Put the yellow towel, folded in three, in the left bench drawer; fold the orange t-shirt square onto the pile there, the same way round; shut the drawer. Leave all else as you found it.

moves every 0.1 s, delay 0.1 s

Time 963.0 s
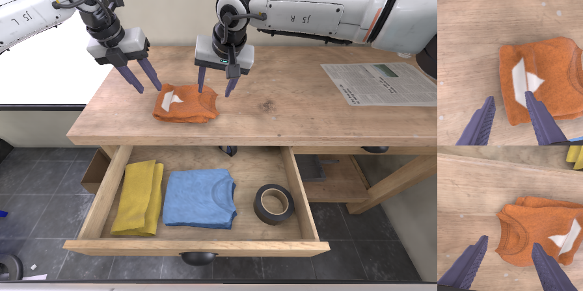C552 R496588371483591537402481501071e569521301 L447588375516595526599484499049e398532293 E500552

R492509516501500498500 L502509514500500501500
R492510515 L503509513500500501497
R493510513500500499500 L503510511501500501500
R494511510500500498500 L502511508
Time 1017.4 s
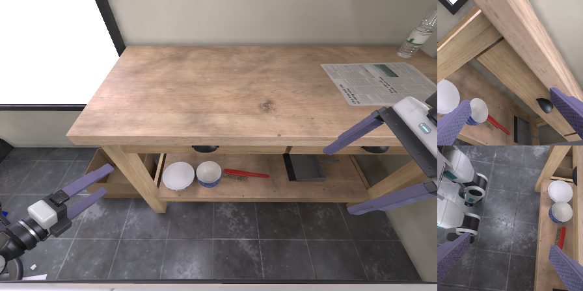C552 R563590296458591501501500600127e636534236 L416626316542534584550414510128e361540229 E500552

hold
hold
hold
hold
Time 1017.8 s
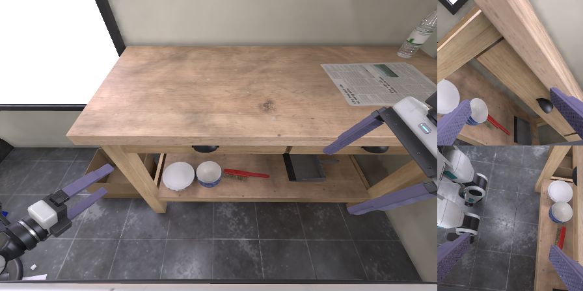C552 R563590296458591501501500600127e636534236 L416626316542534584550414510128e361540229 E500552

done
